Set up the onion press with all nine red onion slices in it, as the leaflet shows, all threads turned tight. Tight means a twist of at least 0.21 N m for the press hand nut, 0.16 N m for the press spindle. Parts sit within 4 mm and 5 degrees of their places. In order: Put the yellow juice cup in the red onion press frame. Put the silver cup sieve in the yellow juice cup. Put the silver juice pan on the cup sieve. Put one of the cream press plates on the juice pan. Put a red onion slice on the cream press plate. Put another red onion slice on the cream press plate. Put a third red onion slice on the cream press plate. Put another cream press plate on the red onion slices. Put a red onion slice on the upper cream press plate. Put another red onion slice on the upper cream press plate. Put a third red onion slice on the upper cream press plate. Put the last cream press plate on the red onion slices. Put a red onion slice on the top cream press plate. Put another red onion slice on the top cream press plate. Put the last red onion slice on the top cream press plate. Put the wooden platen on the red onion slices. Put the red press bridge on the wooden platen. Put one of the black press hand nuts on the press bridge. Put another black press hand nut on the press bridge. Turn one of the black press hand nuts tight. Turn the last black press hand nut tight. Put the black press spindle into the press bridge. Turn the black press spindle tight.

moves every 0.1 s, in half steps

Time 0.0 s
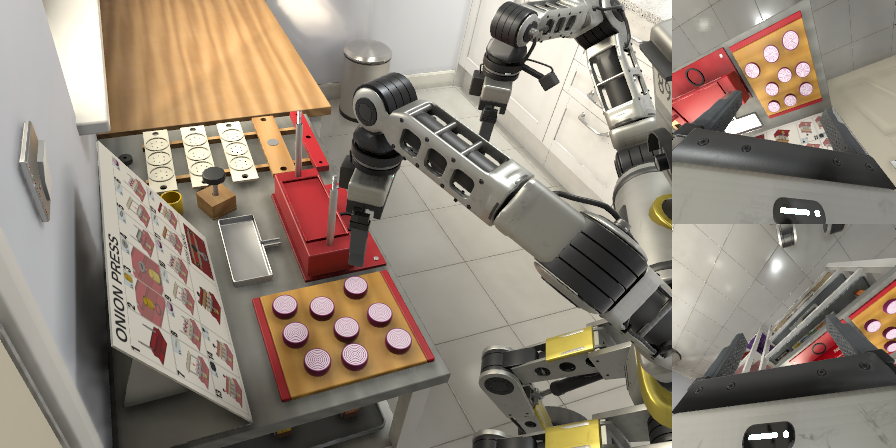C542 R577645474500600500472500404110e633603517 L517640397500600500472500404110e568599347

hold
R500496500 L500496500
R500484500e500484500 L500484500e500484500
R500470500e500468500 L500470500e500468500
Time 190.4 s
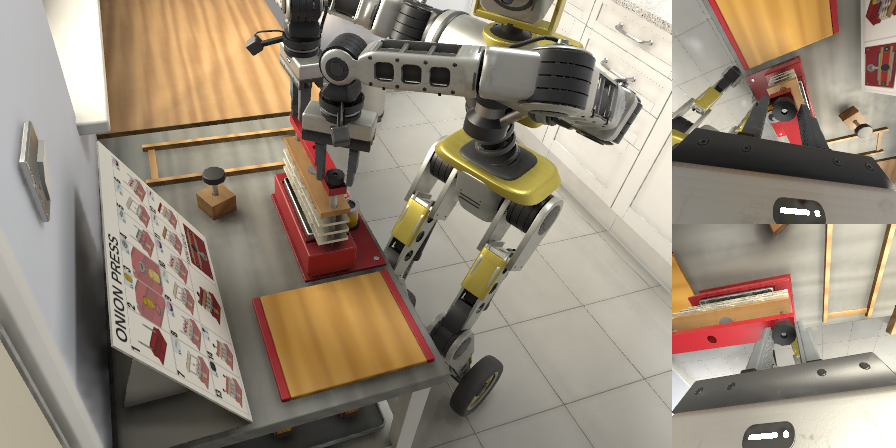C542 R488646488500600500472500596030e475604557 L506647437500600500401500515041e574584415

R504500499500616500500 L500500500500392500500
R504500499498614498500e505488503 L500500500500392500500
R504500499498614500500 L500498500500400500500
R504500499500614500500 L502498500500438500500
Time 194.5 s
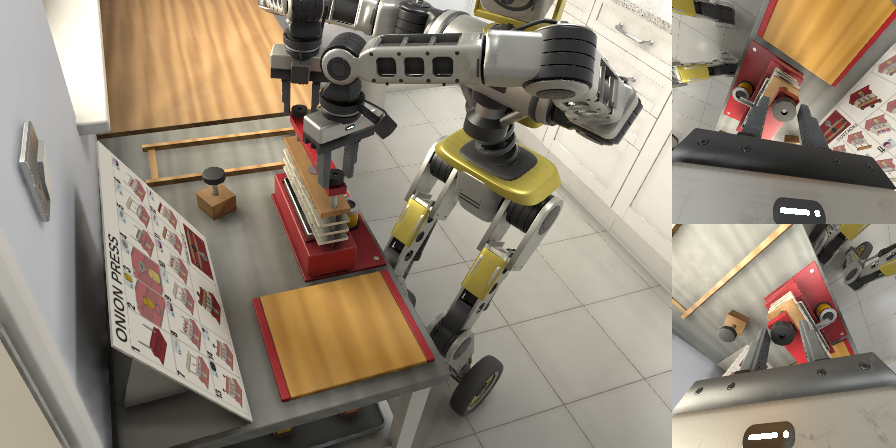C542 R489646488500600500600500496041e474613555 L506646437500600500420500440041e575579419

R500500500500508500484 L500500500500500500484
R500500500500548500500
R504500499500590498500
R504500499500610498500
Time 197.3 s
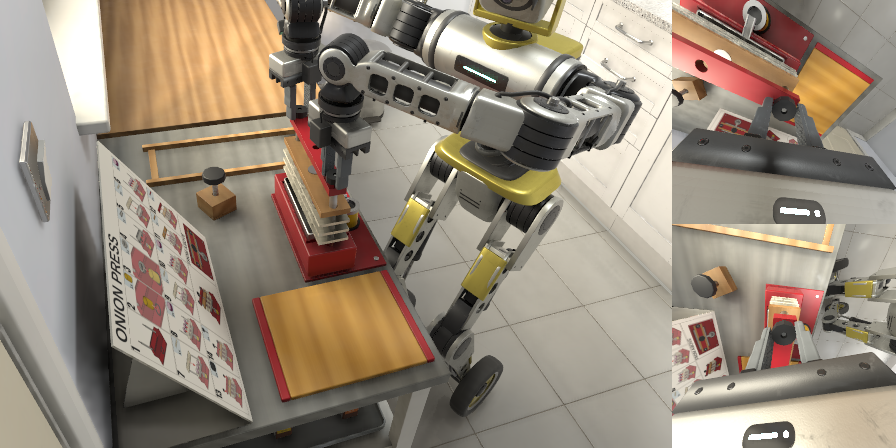C542 R488647488500600500582500558031e476602558 L506647437500600500550500413031e572600408

L502500502500526500500
L502500500
hold
R504500499500500500500
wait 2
R504500499500454500510e500498502 L502500500500536500500
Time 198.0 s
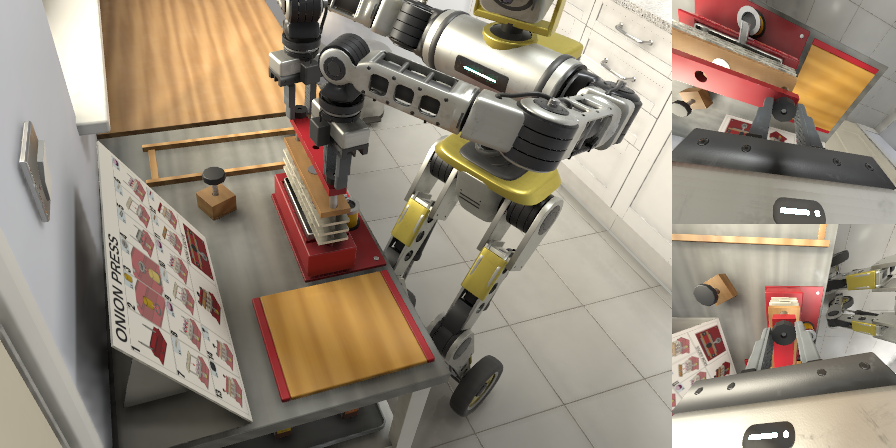C542 R488647488500600500584500554031e476602558 L506647437500600500546500411030e572601408

R504500499500406500500 L502500500500566500500
R502500500500390500500 L502500500500550498500
R500500500500390500500
R498500500500392500500e498506502 L500500500500506500500
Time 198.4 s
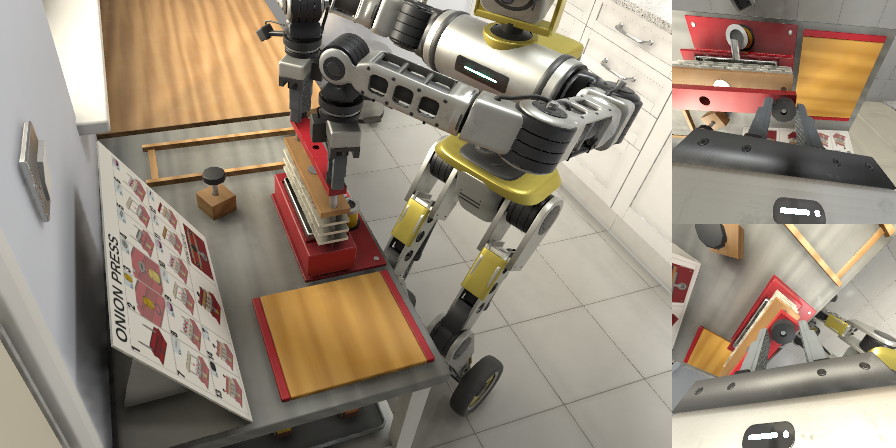C542 R489647488500600500523500597041e476603557 L506647437501600500517500401031e571602408

R500500500500392500500
R500500500500392500500
R500500500500392500500
R500500500500390500500e500502498
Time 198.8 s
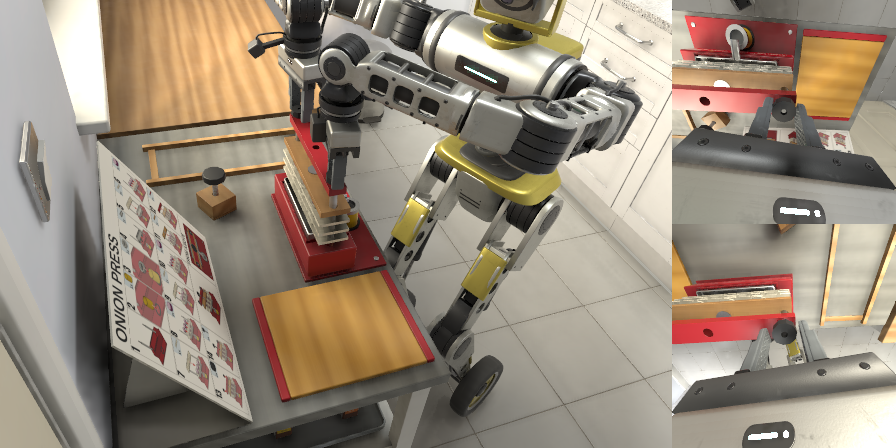C542 R489647488500600500444500583041e475605557 L506647437500600500516500401031e571602408

R500500500500390500500
R500500500500392500500
R500500500500392500500
R500500500500390500500
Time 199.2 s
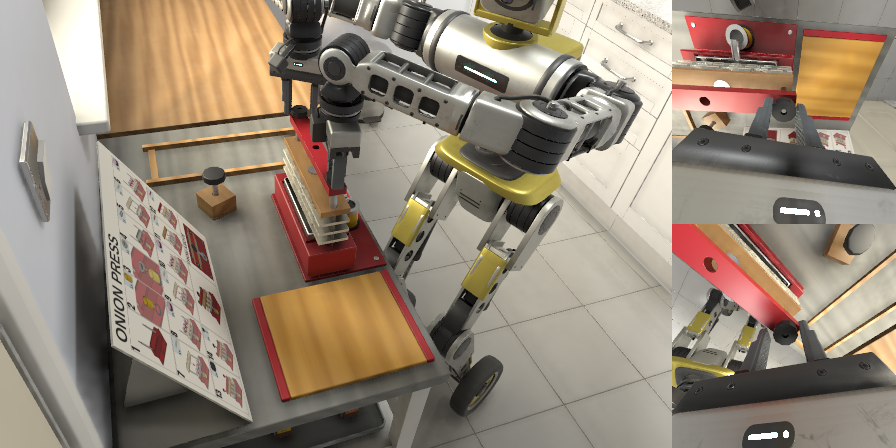C542 R489647488500600500401500514041e475607557 L506647437500600500516500401031e571602408

R500500500500390500500e499504496
R500500500500392500500
R500500500500392500500
R500502500500392500500
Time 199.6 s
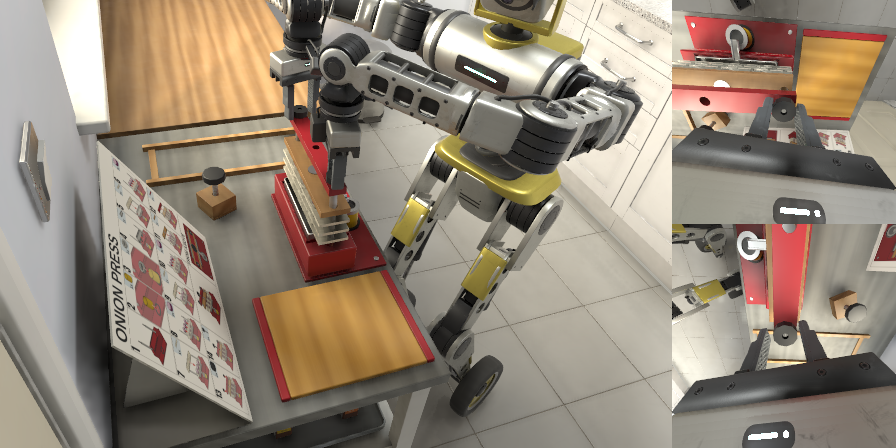C542 R489647488500600500423500436041e474609556 L506647437500600500516500401031e571602408

R500500500500390500500e500504498
R500500500500390500500
R500500500500392500500
R500500500500392500500
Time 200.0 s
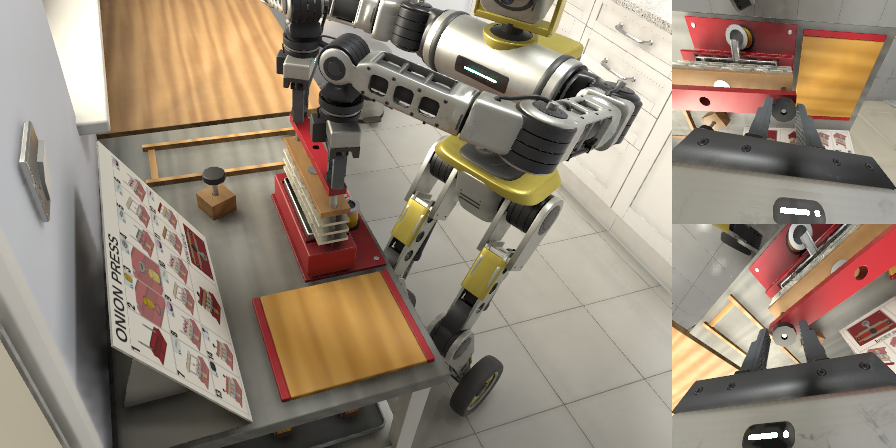C542 R489647488500600500496500400041e474610556 L506647437500600500516500401031e571602408

R500500500500398500500e499504496
R500500500500436500500
hold
hold
